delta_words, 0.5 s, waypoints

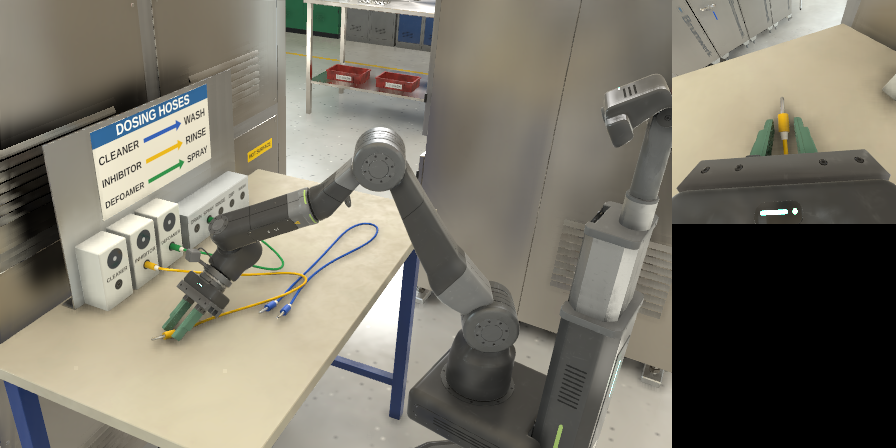R -313 856 1092, -58 59 -56, -69 0 72, 28. Base. Camera 1693, 2 48 88, 100 -3 0

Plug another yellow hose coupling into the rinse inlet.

R right 1 up 22 away 3 tipaway 0 close 28 B500500500
